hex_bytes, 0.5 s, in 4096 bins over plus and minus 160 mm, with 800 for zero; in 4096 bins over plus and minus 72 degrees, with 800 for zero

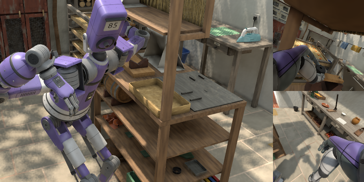R -248 605 1073, -5 97 25, 85 17 -50, 80, tips 15 -1 124, 21 95 125, 4 94 125, -12 95 122. L -93 563 2257, 70 46 55, 51 21 -83, 15, tips 16 -26 124, 15 -68 125, 7 -43 66, -10 -41 58. Base. Camera 864, 2 44 90, 100 -5 0

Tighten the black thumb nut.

80080080080080080029D8008008008008008008008008008008008007FB7F97EB732836867D507F193285D7D46CE85C8017FF81180080D80F800800800
